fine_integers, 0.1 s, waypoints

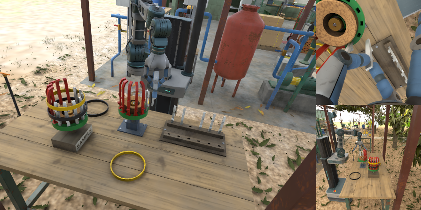R 412 76 269, 0 0 -100, -32 95 0, 3, tips 0 -9 157, 109 0 151, 0 13 157, -107 0 151. Base. Camera 1211 314 714, -80 -21 -56, -32 94 10
41172,7580,26867,-5121,30949,64,252,0,-854,15653,10861,0,15054,0,1298,15713,-10709,0,15107,0,0,0

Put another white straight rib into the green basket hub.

42987,4793,27798,-11156,29336,-65,0,0,421,14882,10894,0,15026,0,-736,14538,-10164,0,15440,-4,0,5
